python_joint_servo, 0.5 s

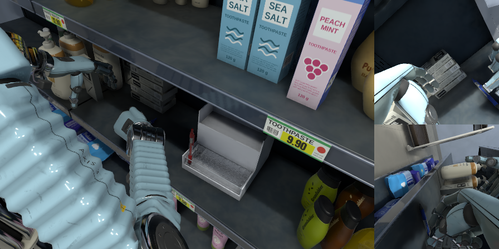R joints 18 53 -38 116 52 -21 -68, 461 -75 470, 62 -6 -78, 5 100 -4, 23, tips 16 69 128, 26 109 127, 7 109 127, -10 63 72, -21 60 63. L joints 4 16 -32 142 -24 -78 34, 435 85 555, 0 0 -100, -100 0 0, 108, tips 16 -23 126, 25 -155 127, 6 -155 127, -11 -156 122, -28 -156 103. Torso joints 132. Camera 100 -531 1041, 57 46 -68, 64 -77 3
right.servo_j([0.307, 0.922, -0.667, 2.023, 0.905, -0.373, -1.189])
right.gripper.move(0.023)
right.move_thumb(0.016, 0.069, 0.128)
right.move_index(0.026, 0.109, 0.127)
right.move_middle(0.007, 0.109, 0.127)
right.move_ring(-0.010, 0.063, 0.072)
right.move_little(-0.021, 0.060, 0.063)
left.servo_j([0.071, 0.288, -0.554, 2.471, -0.417, -1.366, 0.591])
left.gripper.move(0.108)
left.move_thumb(0.016, -0.023, 0.126)
left.move_index(0.025, -0.155, 0.127)
left.move_middle(0.006, -0.155, 0.127)
left.move_ring(-0.011, -0.156, 0.122)
left.move_little(-0.028, -0.156, 0.103)
torso.move(0.132)

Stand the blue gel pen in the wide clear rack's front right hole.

right.servo_j([0.578, 0.772, -0.686, 1.844, 1.099, -0.751, -1.004])
right.move_thumb(0.017, 0.070, 0.128)
right.move_middle(0.007, 0.110, 0.127)
right.move_ring(-0.010, 0.064, 0.071)
right.move_little(-0.020, 0.060, 0.062)
left.servo_j([0.068, 0.288, -0.554, 2.474, -0.419, -1.366, 0.591])
